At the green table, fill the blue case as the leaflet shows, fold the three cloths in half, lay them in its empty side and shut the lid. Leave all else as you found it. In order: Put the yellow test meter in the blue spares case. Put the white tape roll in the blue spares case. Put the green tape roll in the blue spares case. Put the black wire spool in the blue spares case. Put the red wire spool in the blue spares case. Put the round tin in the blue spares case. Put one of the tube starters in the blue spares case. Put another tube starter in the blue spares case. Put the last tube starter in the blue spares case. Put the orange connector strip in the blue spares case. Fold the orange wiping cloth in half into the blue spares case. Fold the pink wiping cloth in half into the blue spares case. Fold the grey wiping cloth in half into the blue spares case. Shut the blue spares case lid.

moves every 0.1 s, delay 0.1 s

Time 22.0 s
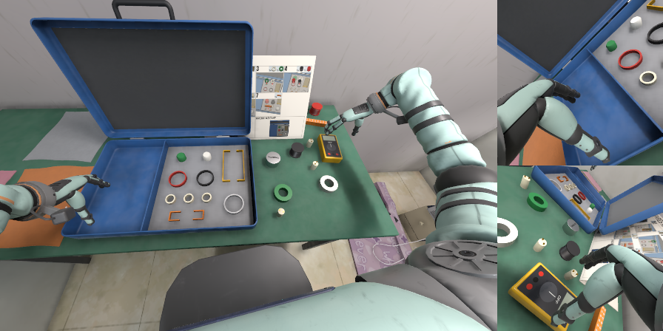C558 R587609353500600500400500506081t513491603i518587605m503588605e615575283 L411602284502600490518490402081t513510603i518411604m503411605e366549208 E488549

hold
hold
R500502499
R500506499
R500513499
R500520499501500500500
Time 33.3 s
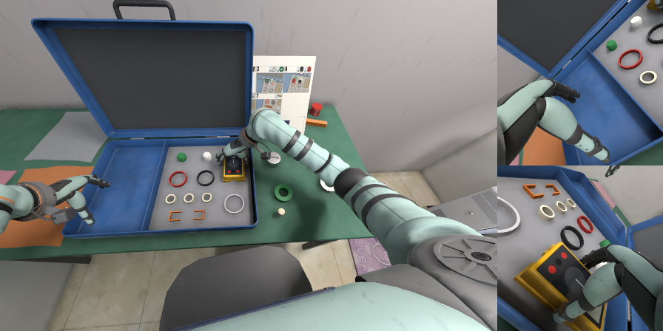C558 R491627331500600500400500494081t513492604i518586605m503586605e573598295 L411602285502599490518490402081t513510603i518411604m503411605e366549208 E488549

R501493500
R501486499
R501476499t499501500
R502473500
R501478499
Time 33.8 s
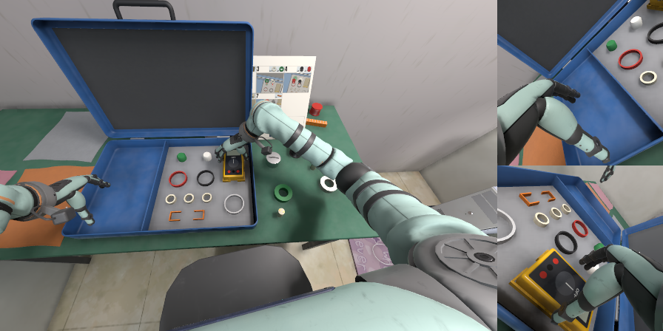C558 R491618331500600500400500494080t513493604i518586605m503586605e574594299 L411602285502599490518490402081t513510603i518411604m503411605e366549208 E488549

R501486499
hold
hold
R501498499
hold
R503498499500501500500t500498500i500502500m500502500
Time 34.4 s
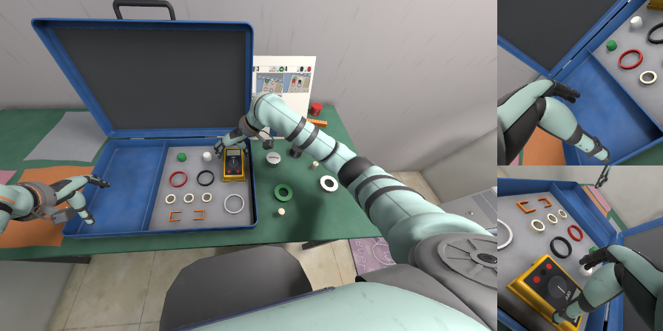C558 R491615331500600500400500494080t512493604i518586605m503586605e574592300 L411602285502599490518490402081t513510603i518411604m503411605e366549208 E488549

R508498498500503500500
R517496496500506500500
R529494493500510500500
R537493491499514500500e534502484
R541492491499515500500e537501481
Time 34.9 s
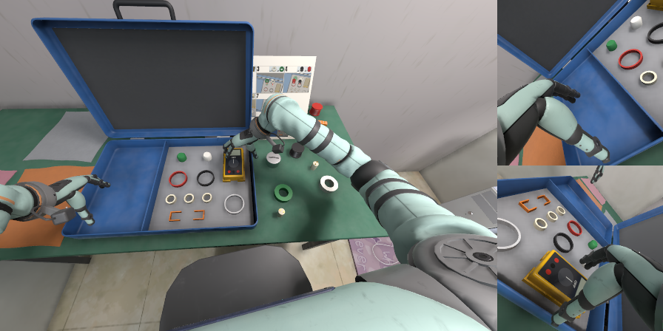C558 R502613328500600500400500510081t512491604i518588605m503588605e586593295 L411602284502599490518490402081t513510603i518411604m503411605e366549208 E488549

R543492491500515500500e539497479
R544494490500516500500e540494476
R544496490499516500500e539493473
R546498490499515499500e537492469
R547500490500515499500e536491464
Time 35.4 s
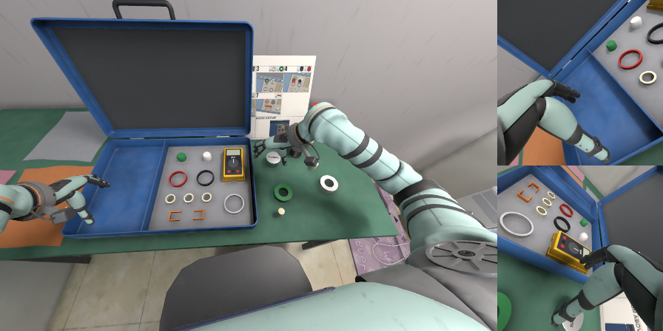C558 R527610323500600500408500539081t512491604i518588605m503588605e608590280 L411602285502599490518490402081t513510603i518411604m503411605e366549208 E488549

R548501491500515500500e534490461
R549502491500515500500e531489458
R549502490500515499500e527489456
R549502490499514499500e522489455
R549503491499515499500e517491455
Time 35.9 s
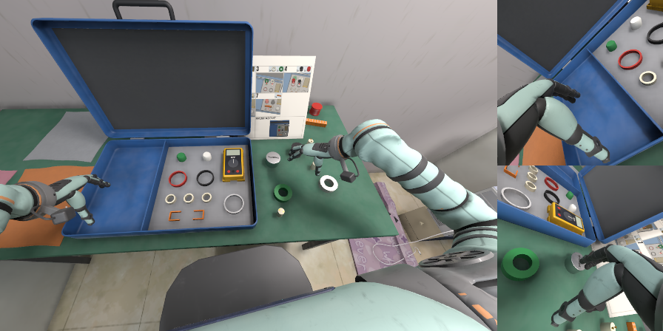C558 R553612318499600500423500564081t512491604i518588605m503588605e624584256 L410602285502599490518490402081t513510603i518411604m503411605e366549208 E488549

R547504492500515499500
R543507492500513499500
R535511493500511499500
R524516495500508500500
R515518497500504500500e493513484
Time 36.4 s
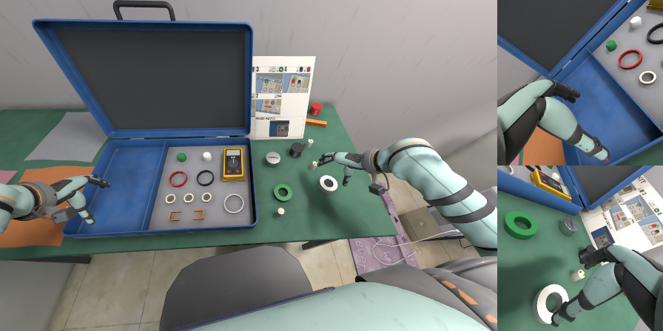C558 R574618314499600500439500579081t512491604i518588605m503588605e627584235 L410602285502599490518490402081t513510603i518411604m503411605e366549209 E488549

R507514498e494511492
R501509499e496507497
hold
R500500499
hold
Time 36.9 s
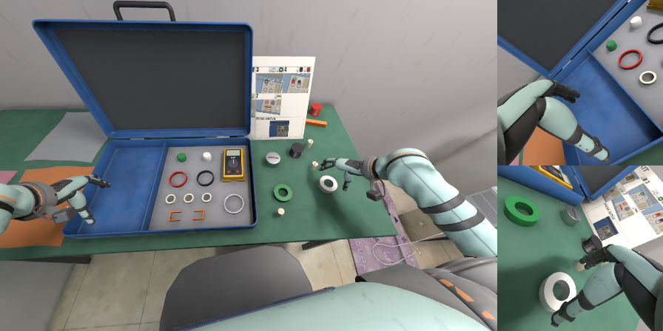C558 R576623314500600500440500580081t512491604i518588605m503588605e625587233 L410602285502599490518490402081t513510603i518411604m503411605e366549209 E488549

hold
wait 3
R499498499
hold
hold
R500502499
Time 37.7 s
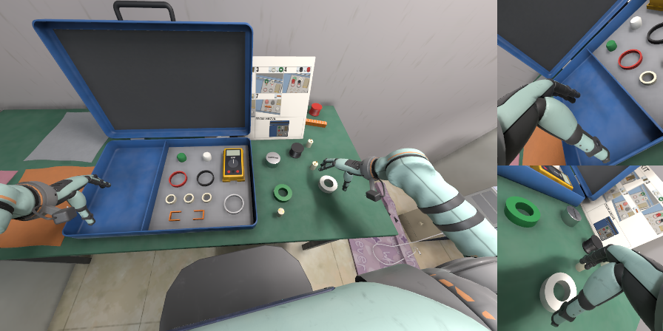C558 R575623314500600499440500580081t512491604i518588605m503588605e625587233 L410602285502599490518490402081t513510603i518411604m503411605e366549209 E488549

R500505499
R501510500
R501514500
R501516499501501500500
R500516499
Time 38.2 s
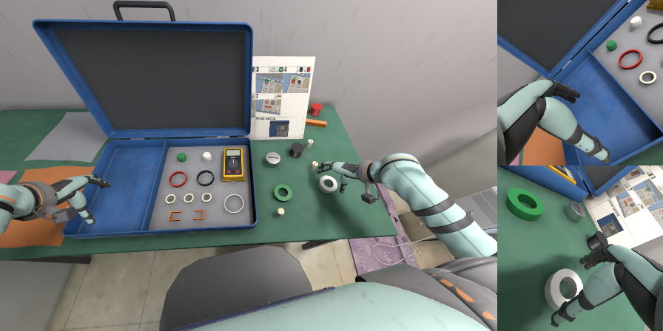C558 R576629314500600500440500580081t512491604i518588605m503588605e623591231 L410602285502599490518490402081t513510603i518411604m503411605e366549209 E488549

R500511500
R500506500
R500502499
hold
hold
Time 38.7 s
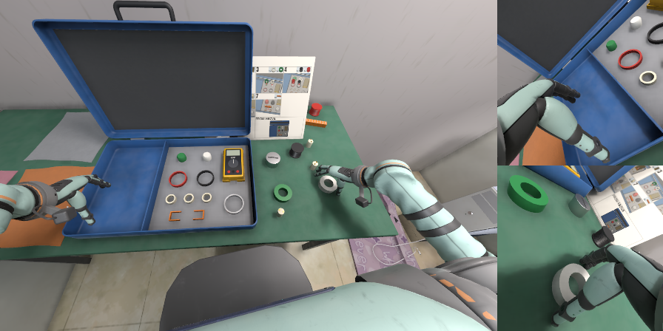C558 R575633314500600500440500580081t512491604i518588605m503588605e621593230 L410602285502600490518490402081t513510603i518411604m503411605e366549209 E488549

Rt500505501i500496501m500497500
Rt500507501i500494501m500495500
hold
Rt500504500i500496500m500495500
Rt500503500i500497500m500495500
Rt500503500i500497500m500495500
Rt500503500i500497500m500495500
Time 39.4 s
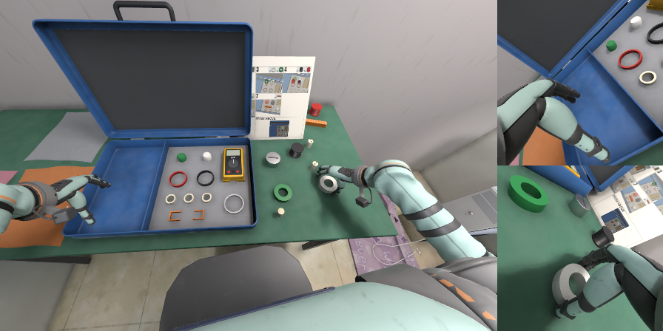C558 R576633314500600500440500580067t513500605i517579606m503579605e621593230 L410602285502599490518490402081t513510603i518411604m503411605e366549209 E488549

Rt500503500i500497500m500495500
Rt500503500i500497500m500495500
Rt500503500i500497500m500495500
Rt500503500i500497500m500495500
Rt500498500i500497500m501500500
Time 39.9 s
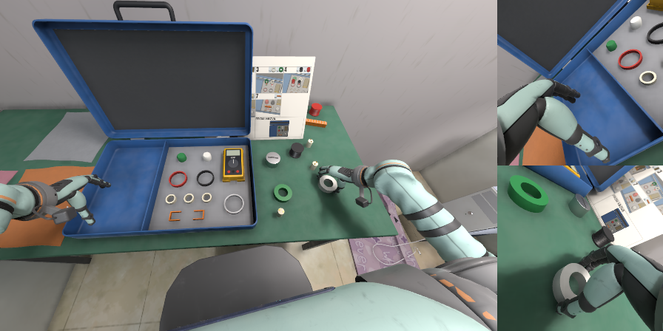C558 R576633314500600500440500580058t513503605i517575606m503573605e621593230 L410602285502599490518490402081t513510603i518411604m503411605e366549209 E488549

Ri500497500m500501500
Ri500497500m500501500
Rt500499500i500497500
Rt500499500i500497500
Rt500503500i500499500m500499500
Rt500510501i500496500m500496500
Rt501516500i500492499m500494499
Rt501516500i500491499
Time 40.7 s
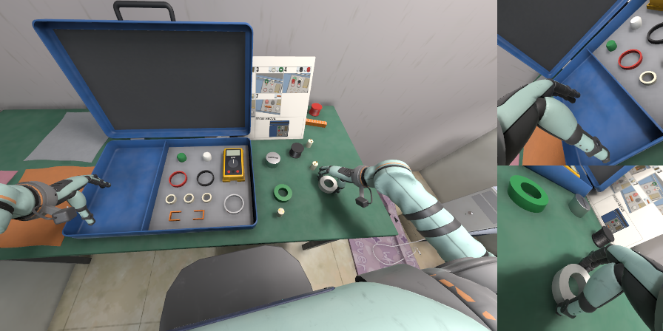C558 R576633314500600500440500580056t512503605i517571606m503572605e621593230 L410602285502599490518490402081t513510603i518411604m503411605e366549209 E488549

Rt501516499i500489499m500494499
hold
hold
R501492499
R501484499e505494504
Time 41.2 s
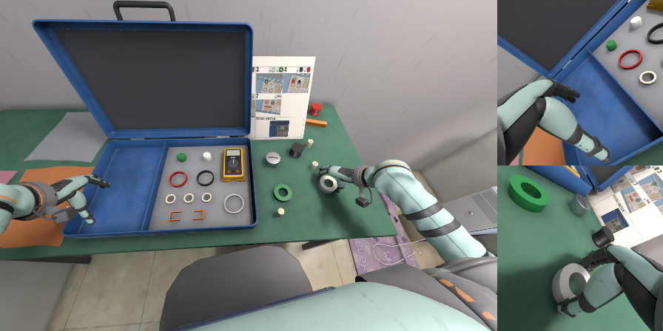C558 R576632314500600500440500580055t513504605i518571605m503572605e622592231 L410602285502599490518490402081t513510603i518411604m503411605e366549209 E488549

R499473500e508489508
R498465500500499500500e511482512
R491466501e510481517
R482472503500498500500e508485523
R472480506500497500500e502493532
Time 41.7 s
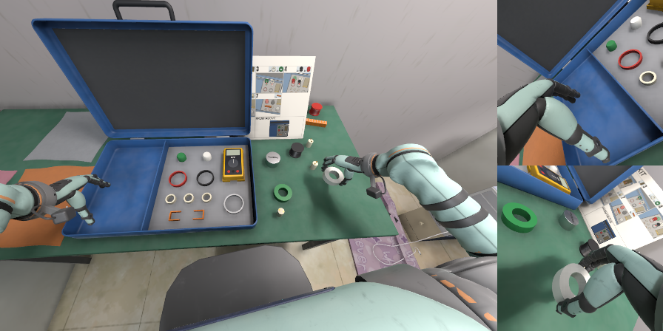C558 R571616315500600500439500579055t513504605i518571605m503572605e627584238 L410602285502600490518490402081t513510603i518411604m503411605e366549209 E488549

R462489509500496500500e496501539
R456494510500496500500e490506543
R453497510500496500500e483510545
R451498510500495501500e477514545
R451498510500495501500e473516544
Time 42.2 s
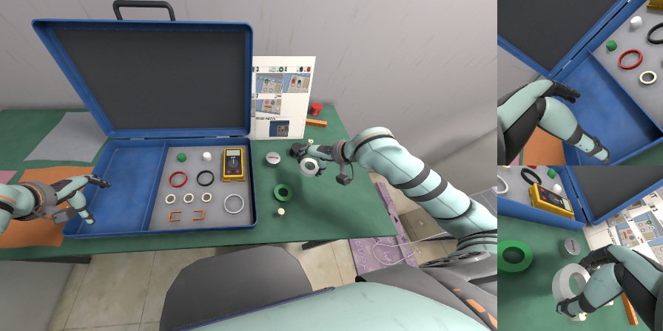C558 R547614321501600500433501574055t513504605i518571605m503572605e620588262 L410602285502599490518490402081t513510603i518411604m503411605e366549209 E488549

R452498510500496501500e468516542
R451498511500496501500e465515539
R451498511501495501500e461513537
R451498510501495501500e459511533
R451498510500495501500e457509530
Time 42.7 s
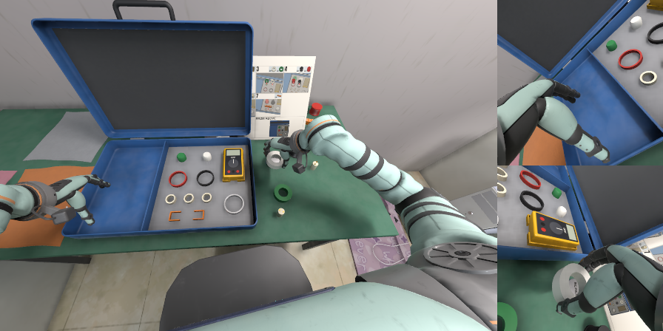C558 R521613328501600500427501568055t513504605i518571605m503572605e601594283 L411602285502599490518490402081t513510603i518411604m503411605e366549208 E488549

R451497510500495501500e456507527
R452498510500496501500
R452498510501496501500
R451498510501495500500
R451499510500496500500
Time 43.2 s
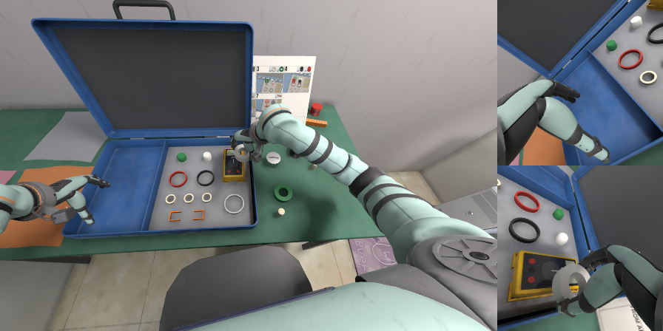C558 R494613334501600500422501562055t513504605i518571605m503572605e577595297 L411602285502599490518490402081t513510603i518411604m503411605e366548208 E488549

R452500510500497501500
R453501509501497502500
R457504507501498501500
R464508506
R474513504
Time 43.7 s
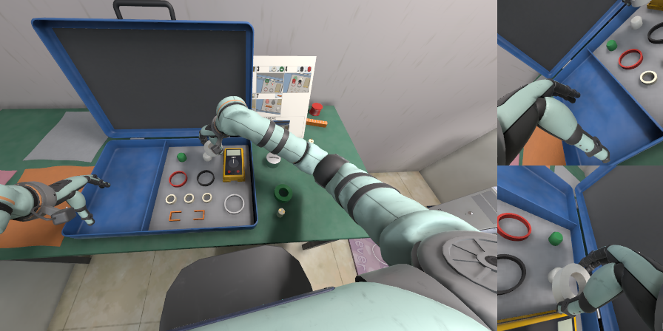C558 R469615339501600500419501559055t513504605i518571605m503572605e555592302 L411602284502599490518490402081t513510603i518411604m503411605e367548208 E488549

R484516502
R493513500
R499509499
R501504499t499515499
hold
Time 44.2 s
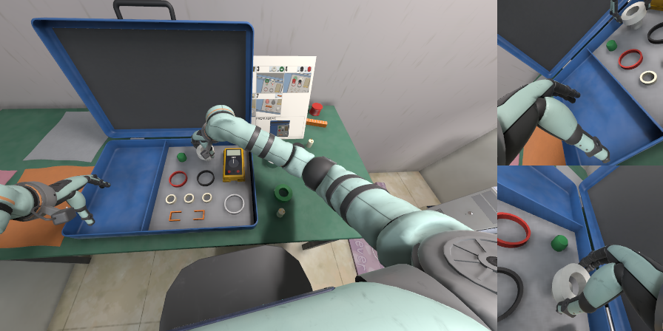C558 R465622340501600500419501559055t513504605i518571605m503572605e551594301 L411602284502600490518490402081t513510603i518411604m503411605e367548208 E488549

hold
hold
hold
R502499499
Rt502516500
R502498499
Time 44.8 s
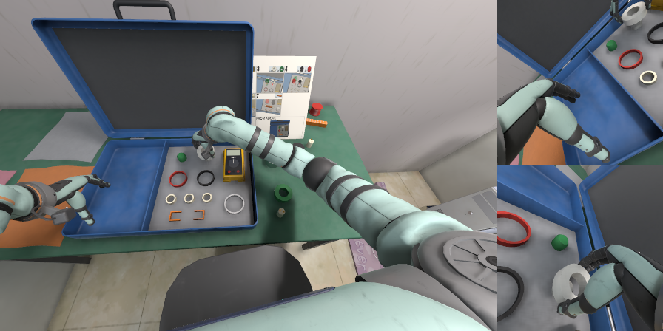C558 R465622340501600500419500559055t511503604i518571605m503572605e551594300 L411602284502599490518490402081t513510603i518411604m503411605e367548208 E488549

hold
hold
hold
R501500499
R501502499
R501503499
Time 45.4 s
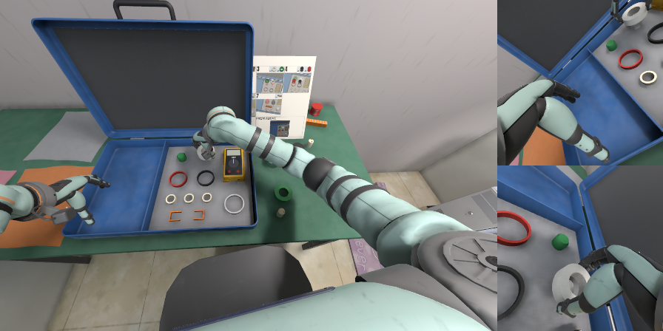C558 R465623340501600500419500559055t512503605i518571605m503572605e551594300 L411602284502599490518490402081t513510603i518411604m503411605e367548208 E488549

R500503499
R500504499
R501504499
R502504500
R501504500
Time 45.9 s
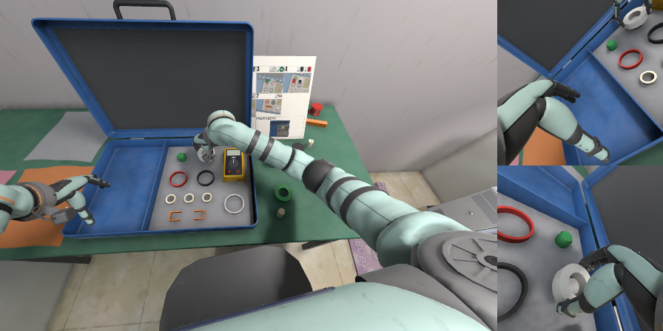C558 R465626340501600500419501559055t512503605i518571605m503572605e551595299 L411602284502599490518490402081t513510603i518411604m503411605e367548208 E488549

R501503499
R501503499
R501504499
R501504499
R501503499
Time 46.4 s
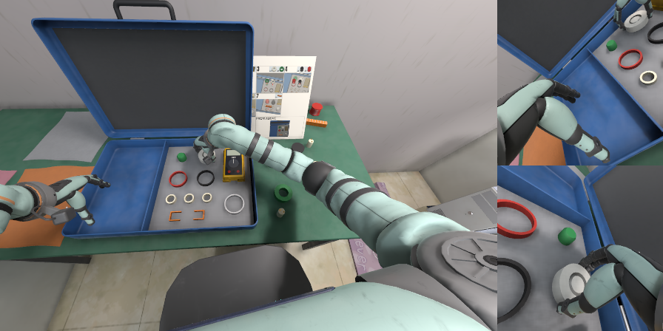C558 R465629340501600500419500559055t512503605i518571605m503572605e551596299 L411602284502599490518490402081t513510603i518411604m503411605e367548208 E488549

R502503499
hold
R501499500
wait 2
Rt501513500i499491500m501495500
Rt500506500i500496500m500498500
Rt500499500i500501500m500501500
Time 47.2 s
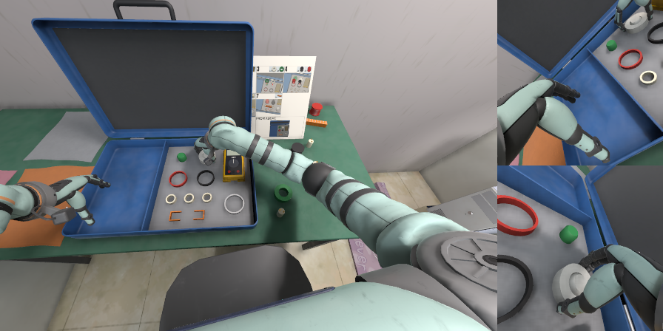C558 R465630340500600500419500559057t512502605i518571605m503572605e551597298 L411602285502599490518490402081t513510603i518411604m503411605e367549208 E488549

Rt500499500
Rt500499500i500502500m500502500
Rt500498500i500502500m500503500
Rt500496500i500505500m500505500
Rt500494500i500509500m500508500
Rt500497500
hold
Ri500501500
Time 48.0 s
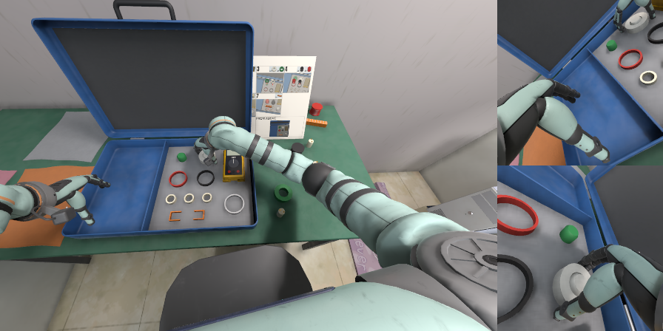C558 R465630340501600500419500559073t512496605i518581606m503581605e551597298 L411602285502599490518490402081t513510603i518411604m503411605e367548208 E488549

R501495499
R501491499
R501484499
R501476499
R502472499
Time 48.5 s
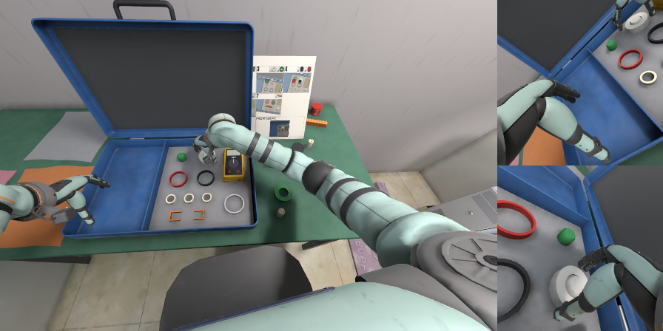C558 R465625340501600500419500559072t512497605i518582606m503582605e551595300 L411602284502599490518490402081t513510603i518411604m503411605e367548208 E488549

R502472500
R501478500
R500486499
R501493499
R501496499
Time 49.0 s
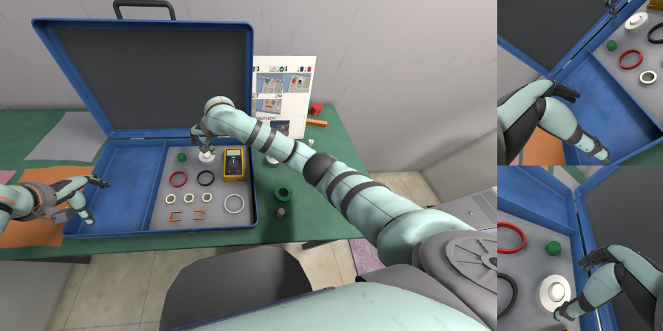C558 R465615340501600500419500559073t512497605i518582606m503582605e551591303 L411602285502599490518490402081t513510603i518411604m503411605e367549208 E488549

hold
hold
R506499496500499500500t500498500i500502500m500502500
R513499492t500495499i500506499m500506500
R524499487500499500500
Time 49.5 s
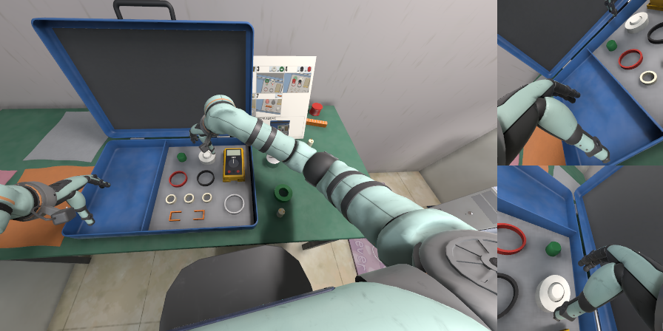C558 R467614339501600500419500558075t512495605i518583606m503583605e553592302 L411602284502599490518490402081t513510603i518411604m503411605e367548208 E488549

R533499481500498500500e530513491
R538499478500498500500
R541499476499497500500
R541499476499497500500
R541499476499498500500
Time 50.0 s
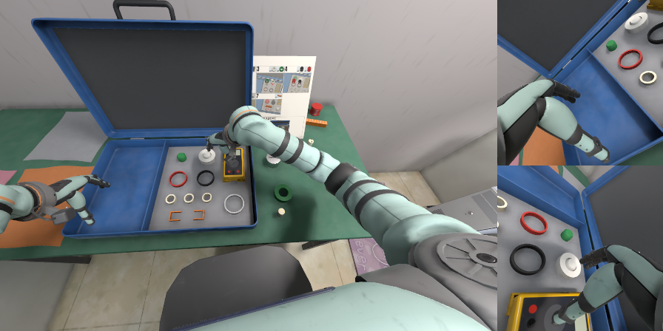C558 R485615328500600500416500555081t512492604i518587605m503587605e573598296 L411602285502600490518490402081t513510603i518411604m503411605e366549208 E488549

R541499476499498500500
R542500476499497500500
R542500477e540500477
R542501478500498499500
R542503479500498499500
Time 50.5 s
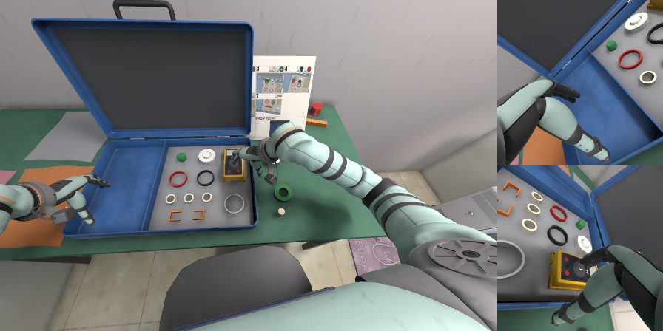C558 R507615315499600500414499552081t512492604i518587605m503587605e596598284 L411602285502599490518490402081t513510603i518411604m503411605e366549208 E488549

R542504481
R541506484499499500500e537491464
R539509486e532492462
R532512489
R524514492
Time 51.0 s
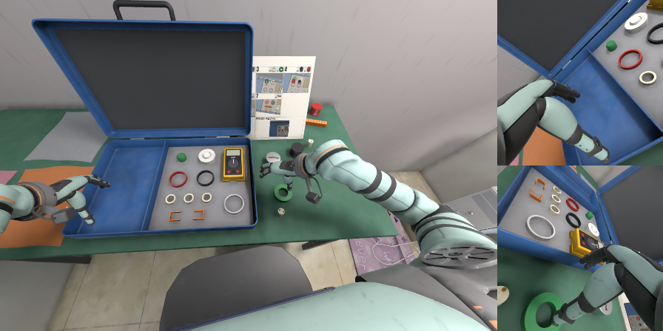C558 R529619306499600500413499550081t512492604i518587605m503587605e615594264 L410602285502600490518490402081t513510603i518411604m503411605e366549209 E488549

R513512496
R504509499
R500505499
R500501499
hold
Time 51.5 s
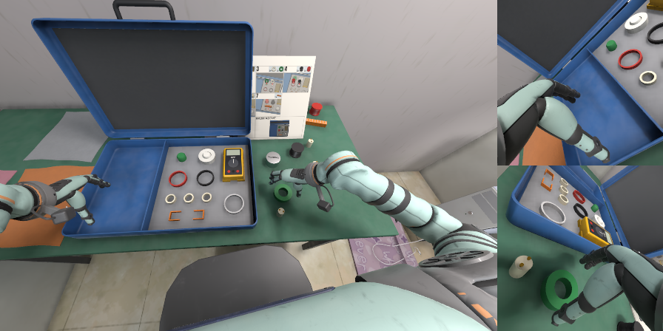C558 R534625305500600500413500550081t512492604i518587605m503587605e617594259 L410602285502599490518490402081t513510603i518411604m503411605e366549209 E488549

hold
R500502499
R500506499
R500512499
R500517498501501500500
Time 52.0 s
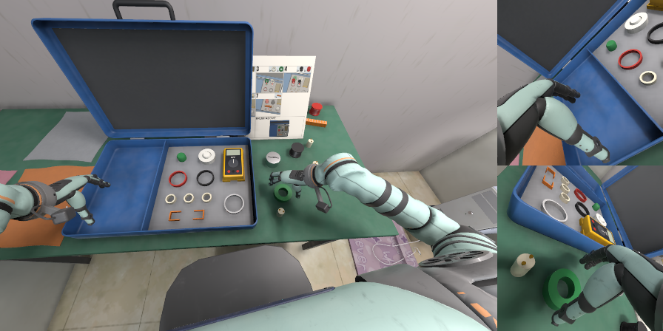C558 R534628305500600499413500550081t512492604i518587605m503587605e616596257 L410602285502599490518490402081t513510603i518411604m503411605e366549209 E488549

R500514498
R500509499
hold
R500500499
hold
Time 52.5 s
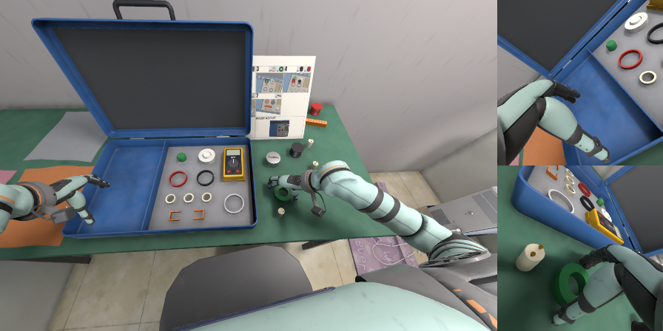C558 R534633305500600500414500550081t512492604i518587605m503587605e615598254 L410602285502599490518490402081t513510603i518411604m503411605e366549209 E488549

R500498499
Rt500506501i500495501m500497500
Rt500508501i500493501m500495500
Ri500493501m500495500
Rt500505500i500495500m500495500
Rt500504500i500496500m500495500
Rt500504500i500497500m500495500
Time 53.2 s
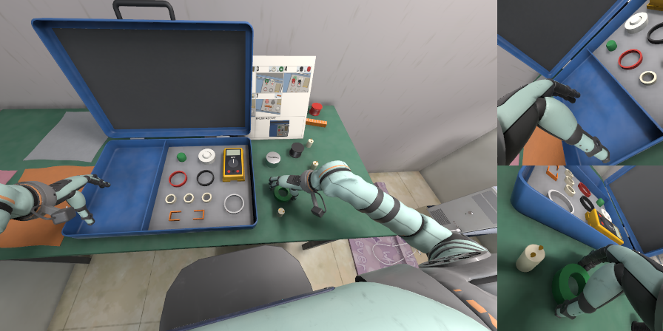C558 R534633305500600500414500550066t512501605i518578606m503581605e615598254 L410602285502599490518490402081t513510603i518411604m503411605e366549209 E488549

Rt500505500i500496500m500495500
Rt500505500i500496500m500495500
Rt500505500m500495500
Rt500499500i500501500m500495500
Rt501503500i500499500m500499500
Rt501510500i500494500m500498500
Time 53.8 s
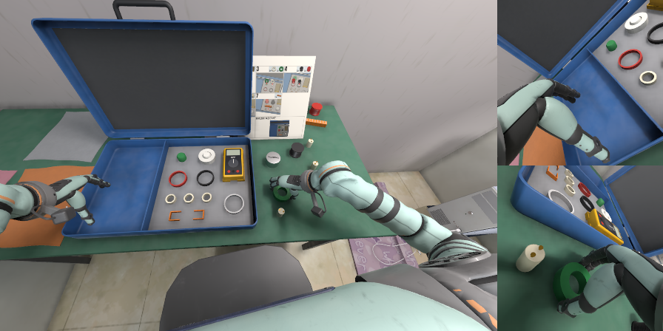C558 R534633305500600500414500550059t512504604i518575606m503574605e615598254 L410602285502599490518490402081t513510603i518411604m503411605e366549209 E488549

Rt501518499i500490500m500496500
Rt500518499i500490500
Ri500489499m500493499
hold
Rt501517498
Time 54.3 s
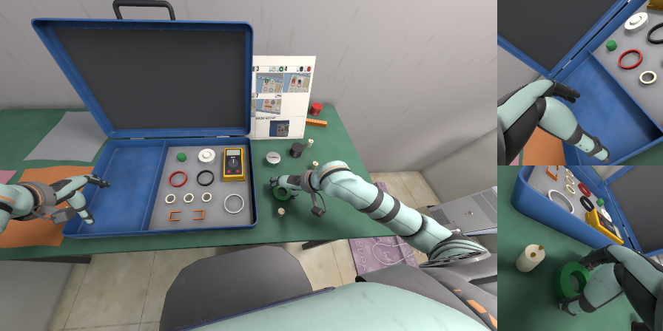C558 R534633305500600501414500550055t512507605i518574605m503574605e615598254 L410602285502599490518490402081t513510603i518411604m503411605e366549209 E488549

Ri499489500
hold
R500498499
R500493499
R500486499e501497506
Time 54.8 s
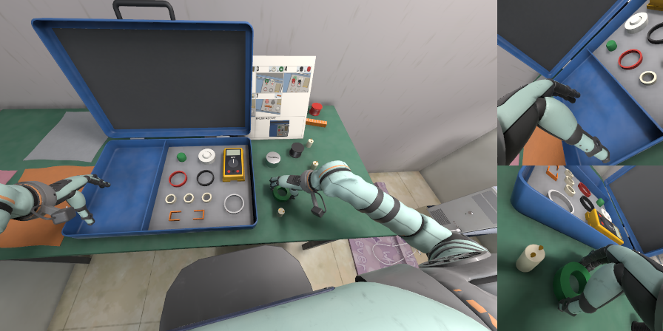C558 R533632305500600500414500551055t512507604i518574605m503574605e615598255 L410602285502599490518490402081t513510603i518411604m503411605e366549209 E488549

R500477500e502492512
R498470501e503487519
R490469504499500500500e497490528
R481474506
R470483511
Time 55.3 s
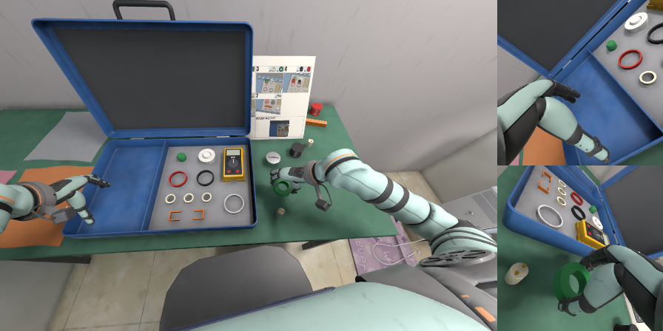C558 R530619306500600500414500551055t512507604i518574605m503574605e614594267 L410602285502600490518490402081t513510603i518411604m503411605e366549209 E488549

R461490514
R456494516500501500500e457512537
R455496517500502500500e453512532
R454496517501502501500
R454497517501503501500
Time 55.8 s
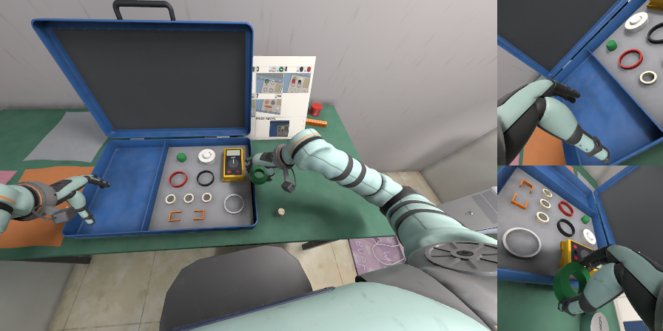C558 R508616315501600499415501552055t512507604i518574605m503574605e591599287 L411602285502599490518490402081t513510603i518411604m503411605e366549208 E488549

R454498517501503501500
R454499518501503501500
R454499518500504501500
R454498517500504501500
R455498517501503501500
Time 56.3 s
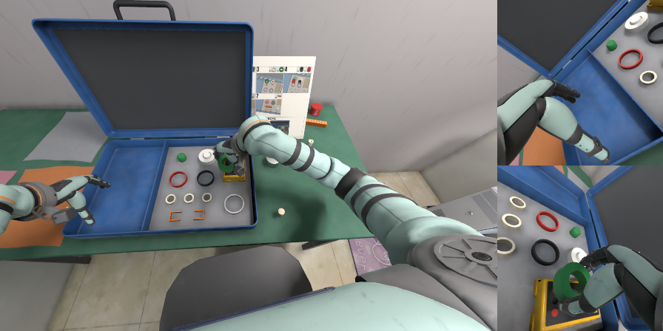C558 R481615325501600499418501557055t512507604i518574605m503574605e565597298 L411602285502599490518490402081t513510603i518411604m503411605e366549208 E488549

R455499518501503501500
R455499518501503501500
R455499516501503501500e456483507
R456502513e460478507
R459504511501502501500e462480502
